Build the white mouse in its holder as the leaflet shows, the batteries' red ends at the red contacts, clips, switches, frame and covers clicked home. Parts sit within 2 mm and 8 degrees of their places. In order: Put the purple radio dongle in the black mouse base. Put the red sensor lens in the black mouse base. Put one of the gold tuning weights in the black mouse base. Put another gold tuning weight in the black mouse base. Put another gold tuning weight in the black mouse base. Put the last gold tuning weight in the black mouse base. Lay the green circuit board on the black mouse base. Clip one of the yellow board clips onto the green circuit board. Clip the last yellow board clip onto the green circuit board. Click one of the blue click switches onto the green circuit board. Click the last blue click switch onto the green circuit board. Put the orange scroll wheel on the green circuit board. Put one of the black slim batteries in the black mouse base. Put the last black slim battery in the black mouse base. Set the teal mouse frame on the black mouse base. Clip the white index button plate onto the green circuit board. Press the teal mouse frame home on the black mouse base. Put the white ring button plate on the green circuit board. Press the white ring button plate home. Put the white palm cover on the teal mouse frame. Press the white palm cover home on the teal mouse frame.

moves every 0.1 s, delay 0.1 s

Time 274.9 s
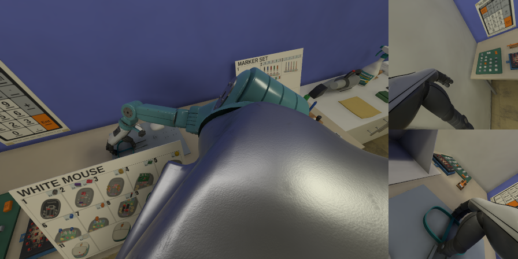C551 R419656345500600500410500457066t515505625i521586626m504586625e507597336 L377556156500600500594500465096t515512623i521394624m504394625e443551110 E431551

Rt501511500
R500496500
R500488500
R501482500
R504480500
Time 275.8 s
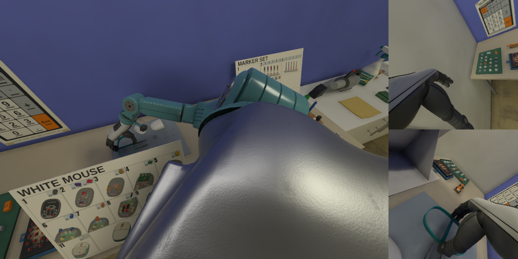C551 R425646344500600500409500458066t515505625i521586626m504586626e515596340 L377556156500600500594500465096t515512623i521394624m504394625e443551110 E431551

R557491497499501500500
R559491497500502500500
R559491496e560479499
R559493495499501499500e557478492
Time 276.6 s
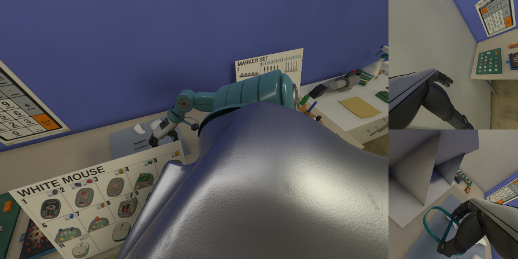C551 R474640341499600500408500462066t515505625i521586626m504586626e564581336 L377557156500600500594500465096t515512623i521394624m504394625e443551110 E431551

R560503491500502500500e542491450
R560505490e533504435
R561507489500502499500e521514425
R560508488e510516424
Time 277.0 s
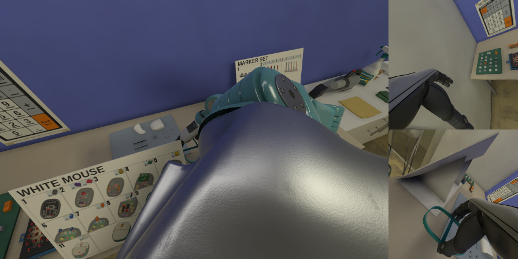C551 R499640337499600501407499464066t515505625i521586626m504586626e582578315 L377556156500600500594500465096t515512623i521394624m504394625e443551110 E431551

R559508487499501499500e501514430
R558509487499502499500e499504443
R550511488e502494461
R539513491e503492477
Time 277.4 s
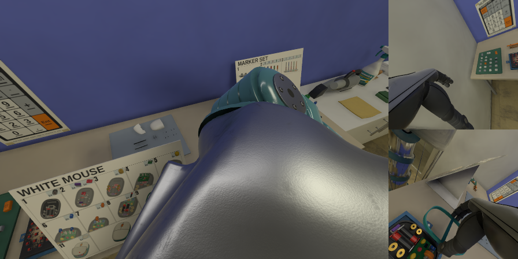C551 R525643332499600500406499466066t515505625i521586626m504586626e585582286 L377556156500600500594500465096t515512623i521394624m504394625e443551110 E431551

R524516495
R511518498
R503515499t499511500m501495499
R500508500
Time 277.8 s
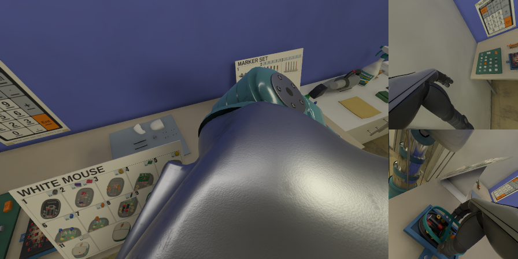C551 R536649329500600500406500466066t515505625i521586626m504586626e585581279 L377557156500600500594500465096t515512623i521394624m504394625e443551110 E431551

hold
hold
hold
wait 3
R500501499
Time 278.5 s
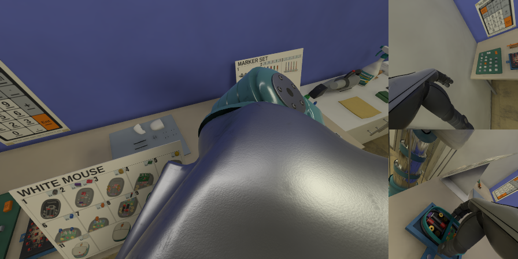C551 R536651329500600500406500466066t514505624i521586626m505586625e585582280 L377556156500600500594500465096t515512623i521394624m504394625e443551110 E431551

R499503499500501500500t501511500
R499504499
R500504500
R500504500
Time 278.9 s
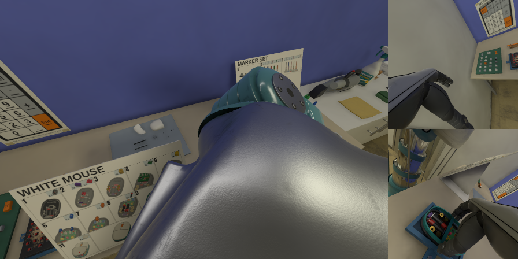C551 R536652329500600500406500467066t515505625i521586626m505586625e584582279 L377557156500600500594500465096t515512623i521394624m504394625e443551110 E431551

R500504500
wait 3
Rt501506500i500497500m500498500
Rt499500500i500499500m500499500
Rt500499500i500501500m500501500
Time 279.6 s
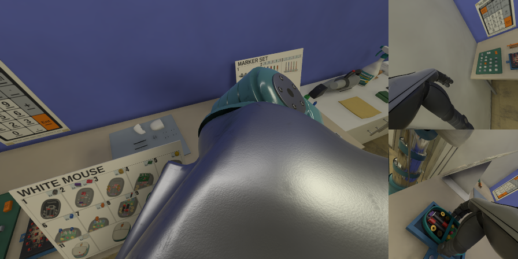C551 R536654329500600500405500467066t515505624i522586626m505586625e584583279 L377557156500600500594500465096t515512623i521394624m504394625e443551110 E431551

Rt500499500i500502500m500502500
Rt500498500i500503500m500503500
Rt500497500i500503500m500503500
Rt500497500i500504500m500504500
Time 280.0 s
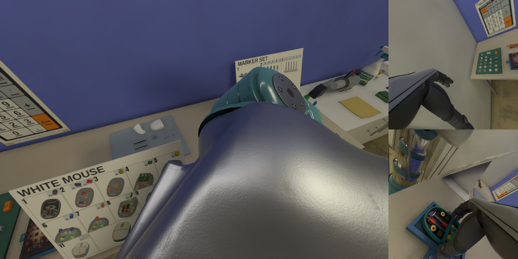C551 R536654329500600500405500467071t515503624i522588626m505588625e584583279 L377557156500600500594500465096t515512623i521394624m504394625e443551110 E431551

Rt500499500i500504500m500504500
hold
hold
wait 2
R500495500
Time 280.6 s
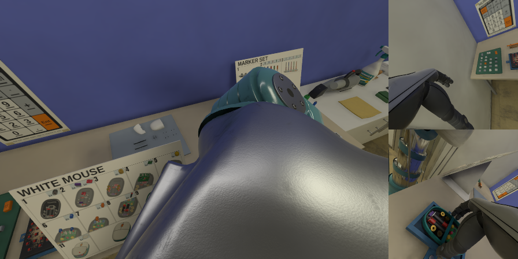C551 R536654329500600500405500467077t515501624i522593626m505593625e584583279 L377557156500600500594500465096t515512623i521394624m504394625e443551110 E431551

R500487500
R500483500
R500482500
R500487500
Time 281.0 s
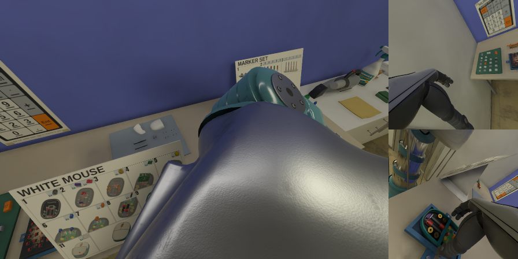C551 R536649329500600500405500467077t515501624i522593626m505593625e585581279 L377557156500600500594500465096t515512623i521394624m504394625e443551110 E431551

R500494500
hold
hold
R500500500
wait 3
Ri499501500m500499500
Rt501497500i498504500m499487497
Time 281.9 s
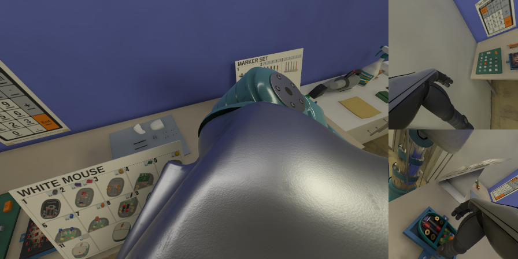C551 R536646329500600500405500467077t515501624i522593626m505593625e586579279 L377557156500600500594500465096t515512623i521394624m504394625e443551110 E431551

Rt501492500i496509500m500464482
Rt500489499i495510498m501457463
Rt500490498i496508498m502467454
hold
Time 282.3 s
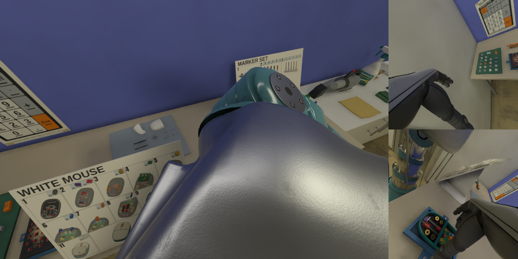C551 R536646329500600500405500467071t515491624i517602625m505551598e586579279 L377557156500600500594500465096t515512623i521394624m504394625e443551110 E431551

Rm501496485
Rt500499500
Rm500500499
hold
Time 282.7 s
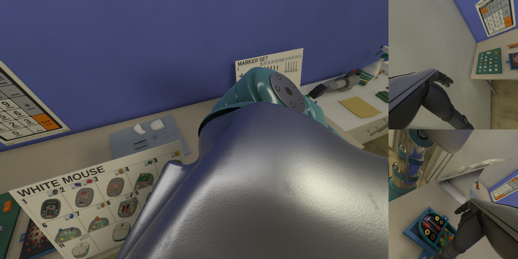C551 R536646329500600500405500467073t515487623i516606624m506543575e586579279 L377557156500600500594500465096t515512623i521394624m504394625e443551110 E431551

hold
R498500501t500501500i499497501
R490499504t500506502i499489502
R478497508t500511502i499484500
R464495513500499500500t500514501i500488501
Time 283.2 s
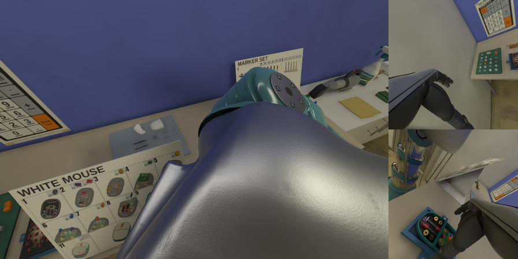C551 R534646330500600500405500467069t515489623i515602625m506544575e586580280 L377557156500600500594500465096t515512623i521394624m504394625e443551110 E431551

R452494518t500512498i500490491
R445494520t500509495i501489484
R441494520t500509489i501489484e475525543
R439495517t501511484i501493490e469525542
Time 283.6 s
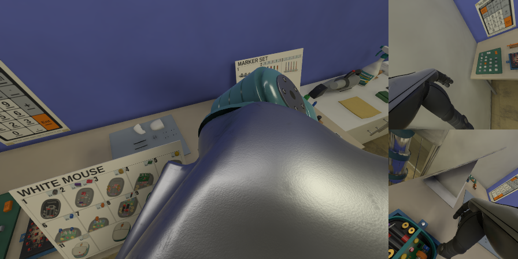C551 R515643336500600500406500466043t515505623i515582618m506544575e581587294 L377557156500600500594500465096t515512623i521394624m504394625e443551110 E431551

R438497513500499500500t501510487e465523540
R438501508t499502498i500499498
R438504502t499502500i501496499m500500498
R438506495t500502498i500499500m500500499
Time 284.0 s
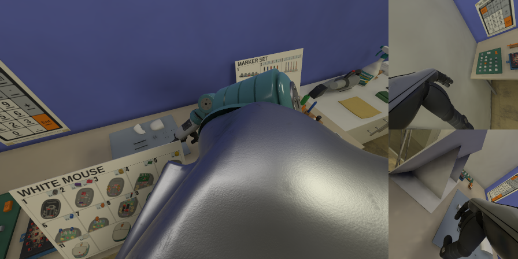C551 R488642342501600500406501465028t516516609i516576607m506544575e566597312 L377557156500600500594500465096t515512623i521394624m504394625e443551110 E431551

R439509491500499501500t500500499i500499500e454519515
R443511487t500501499i500497500m500500499e455518507
R449511486t501501498i500501500m500500501e459515502
R462509488t500499499i500499500
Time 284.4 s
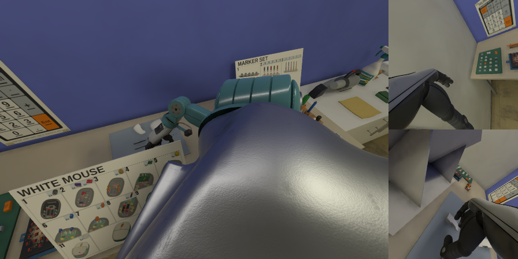C551 R463646339501600500406501465027t516517609i517573607m506544573e547605319 L377557156500600500594500465096t515512623i521394624m504394625e443551110 E431551

R475506491t500504498i500499500m500500499
R488503495t500501499i500502500m500500501
hold
R500500500m500500501
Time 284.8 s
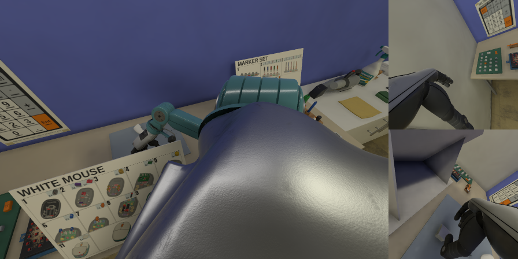C551 R451649335500600500406500465024t516520607i517573607m506544573e537608319 L377557156500600500594500465096t515512623i521394624m504394625e443551110 E431551

R500500500
hold
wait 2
R500510500
R501519500
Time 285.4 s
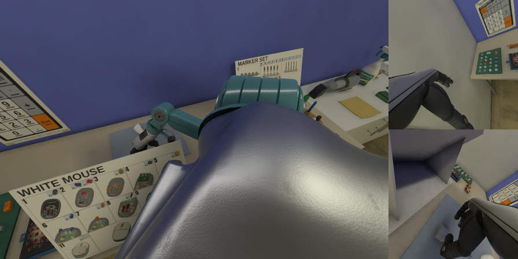C551 R450649335500600500406500465025t516519606i516575607m506544575e537608319 L377557156500600500594500465096t515512623i521394624m504394625e443551110 E431551

R501521500
R501519500
R500517499
R500514499501500500500
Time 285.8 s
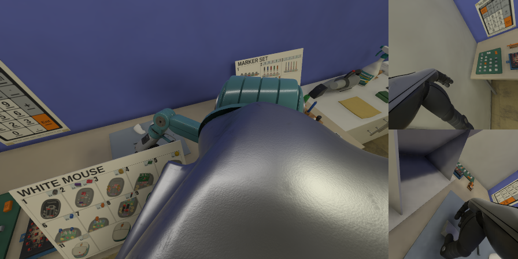C551 R451657335500600499407500465025t516519606i516575607m506544575e537609318 L377557156500600500594500465096t515512623i521394624m504394625e443551110 E431551

R500508500
hold
hold
Rt500502500i500498500
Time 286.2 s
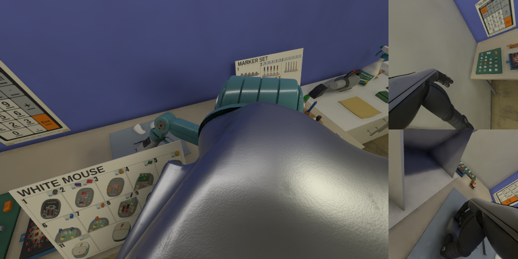C551 R451661335500600500407500464025t516519606i516575607m506544575e536609317 L377557156500600500594500465096t515512623i521394624m504394625e443551110 E431551

Rt501504500i500496500
Rt501504500i500496500
Ri501496501
Ri500496501
Rt500501500i501495500
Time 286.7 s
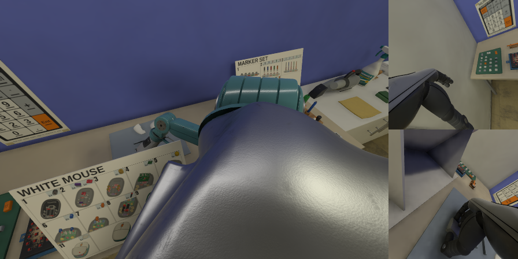C551 R451661335500600500407500465020t517523606i517571607m506544575e537609317 L377557156500600500594500465096t515512623i521394624m504394625e443551110 E431551

Rt500503500i500495500
Rt500500499i500499499
Rt500501499i500499499m500500497
hold
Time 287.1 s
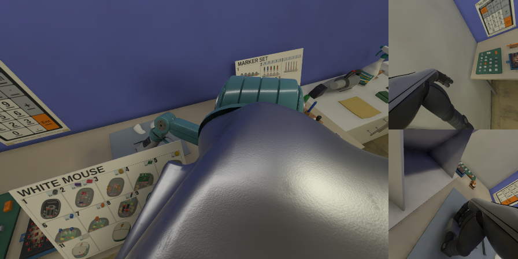C551 R451661335500600500407500465018t517523606i517568608m506544574e537609317 L377557156500600500594500465096t515512623i521394624m504394625e443551110 E431551

Rt500503500i500497500m500500497
Rt500502500m500500497
Rm500500497
R500500500
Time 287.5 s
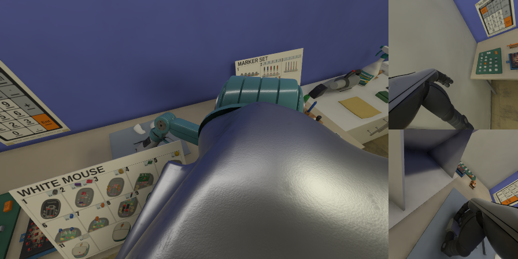C551 R451661335500600500407500465018t517524606i517569608m506544571e537609317 L377557156500600500594500465096t515512623i521394624m504394625e443551110 E431551

R500493500
R500485500
R502481501
R505481502
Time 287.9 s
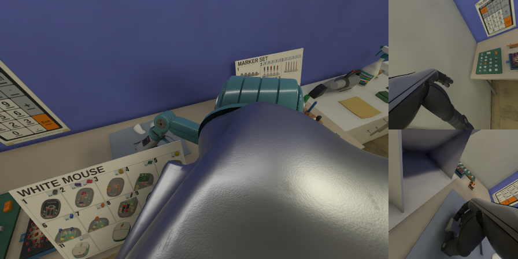C551 R451657335500600500407500465017t517524606i517569609m506544569e537609317 L377557156500600500594500465096t515512623i521394624m504394625e443551110 E431551

R515484504e513497501
R527487508e522494499
R541489512499501500500e534489498
R550490514499501501500e541485496
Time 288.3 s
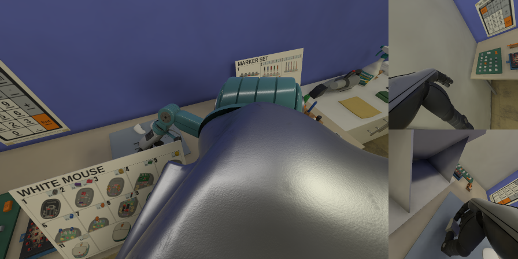C551 R457650337500600500406500465017t517524606i517569609m506544569e543607318 L377556156500600500594500465096t515512623i521394624m504394625e443551110 E431551

R555492512e543484490
R557493508
R558496502500501500500
R558498496
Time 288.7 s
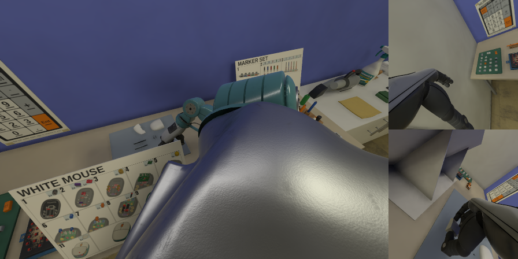C551 R480646342499600500406499466017t517524606i517569609m506544569e561600314 L377556156500600500594500465096t515512623i521394624m504394625e443551110 E431551

R557501490
R557503486499501500500e530481462
R556505483
R555506481
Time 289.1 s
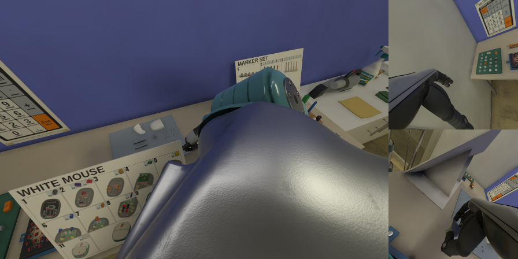C551 R505646338498600499406498467017t517524606i517569609m506544569e577591300 L377556156500600500594500465096t515512623i521394624m504394625e443551110 E431551

R550506482500500500500
R544506485
R530507490
R516509494
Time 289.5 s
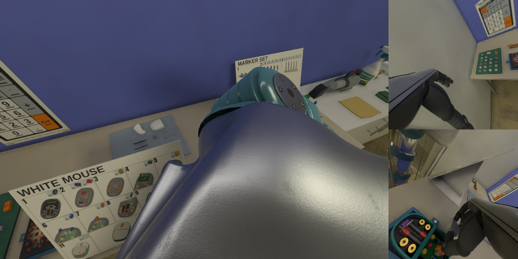C551 R527649331497600500405497468017t517524606i517569609m506544569e585582285 L377556156500600500594500465096t515512623i521394624m504394625e443551110 E431551

R506507498
hold
hold
hold
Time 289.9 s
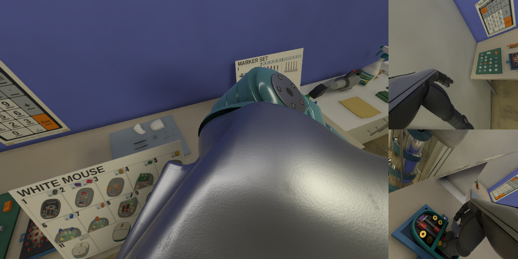C551 R531651330498600499405497467017t517524606i517569609m506544569e586581283 L377556156500600500594500465096t515512623i521394624m504394625e443551110 E431551

R499500500500501500500
hold
hold
R500501500501500500500
R500502500502500500500
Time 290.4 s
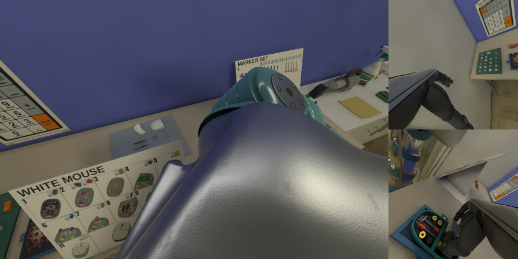C551 R531651330498600499405497468017t517524606i517569609m506544569e586581283 L377556156500600500594500465096t515512623i521394624m504394625e443551110 E431551

R500504500
R500506501501500500500
R500506501
R500505500t500501500i501497498
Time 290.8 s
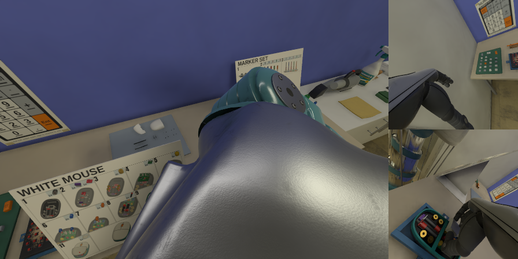C551 R531653330497600501405498468017t517524606i517569609m506544569e585582282 L377556156500600500594500465096t515512623i521394624m504394625e443551110 E431551

R500504500
R500504500
hold
hold
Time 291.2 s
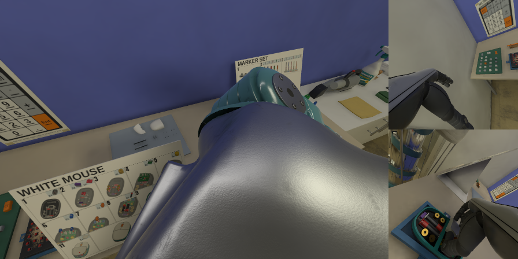C551 R531655330497600501405498468017t517524607i517569608m506544569e585583282 L377556156500600500594500465096t515512623i521394624m504394625e443551110 E431551

hold
R501501500t500503499i501495498m500500499
R501502500t500506498i501493497m500501498
R501503500t500507498i501492497m500500497
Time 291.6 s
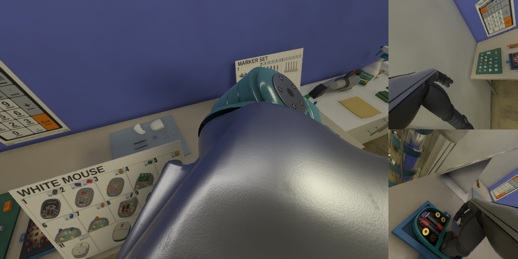C551 R531655330497600501405498468017t517524607i518569608m506544568e584583282 L377556156500600500594500465096t515512623i521394624m504394625e443551110 E431551

R500504500i501491497m500500497
Rm500500497
hold
Rm500501498
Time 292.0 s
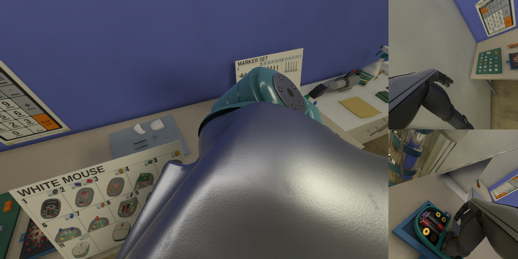C551 R531656330497600502405498468017t517524606i517569608m506544564e584583282 L377556156500600500594500465096t515512623i521394624m504394625e443551111 E431551

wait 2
R500501500
R500499500
R500499500
hold
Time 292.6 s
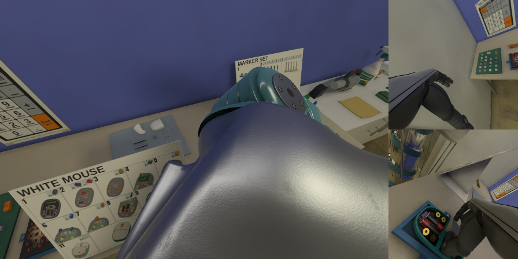C551 R531655330498600501405498468018t517524607i517568608m506545563e584583282 L377556156500600500594500465096t515512623i521394624m504394625e443551110 E431551

hold
Rt500504499i500496498
Rt500500499i500499500
Rt500499500i500501500
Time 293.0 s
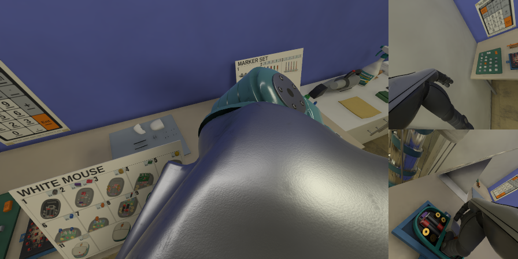C551 R531655330497600501405498468018t517524607i517569608m506545563e584583282 L377556156500600500594500465096t515512623i521394624m504394625e443551110 E431551

Rt500498500i500502500
Rt500497500i500503499
Rt500496500i500503500
Rt499494501i499507500m500499504
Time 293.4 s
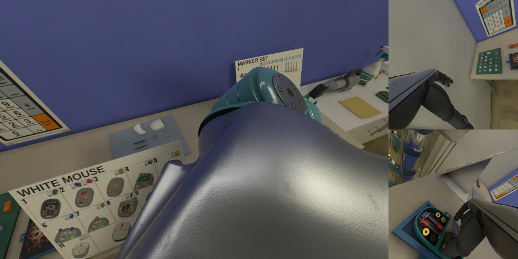C551 R531655330497600501405498468022t517522607i517571608m506545563e584583282 L377556156500600500594500465096t515512623i521394624m504394625e443551110 E431551

Rt499496500m500500506
Rm500500506
Rm500500506
Rm500499505
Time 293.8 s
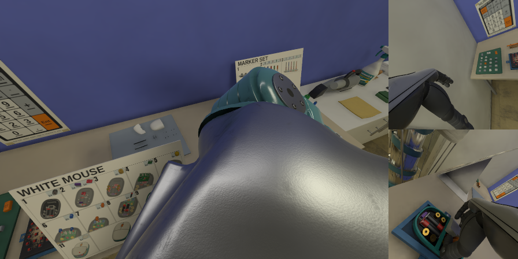C551 R531655330497600501405498468029t516517607i516577608m506545569e584583282 L377556156500600500594500465096t515512623i521394624m504394625e443551110 E431551

Rm500499504
hold
hold
R501499495
R501498491499500499500
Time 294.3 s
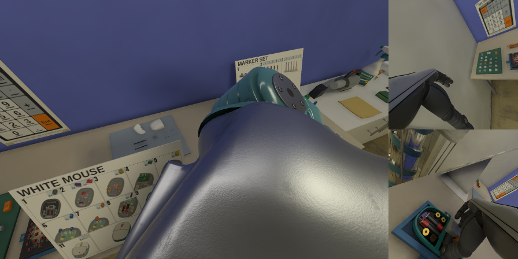C551 R531655330497600501405498468029t516517607i516577608m506543574e584583282 L377556156500600500594500465096t515512623i521394624m504394625e443551110 E431551

R501500491499500498500
R501503493499500498500
R501506496
R501507499
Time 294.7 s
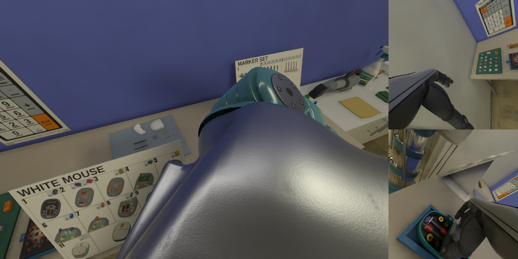C551 R532655326500600500405500468029t516517607i516577608m506543574e585582280 L377556156500600500594500465096t515512623i521394624m504394625e443551110 E431551

R501510500
R501512500
R501512500t501498501
R500511500m500500501
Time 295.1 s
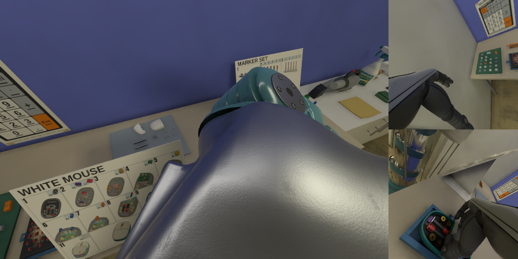C551 R532657327501600501405501468027t515519606i516577608m506543574e585582280 L377557157500600500594500465096t515512623i521394624m504394625e443551111 E431551

Rt501497501
hold
Rt501496502
hold
Rt501495502
hold
R501509500t501499501i500499499
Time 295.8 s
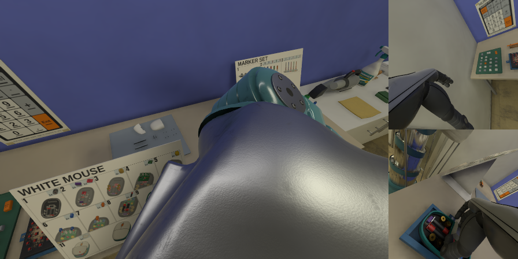C551 R532656327501600501405502468027t516518606i516577608m506543574e585582280 L377557157500600500594500465096t515512623i521394624m504394625e443551111 E431551

R501501500t500502500i500499500
R500490501t501507499i501494498m500500497
R496478502499499501500t501511498i501490497
R490473505500498501500t500499500i500499500m500500501e503496506
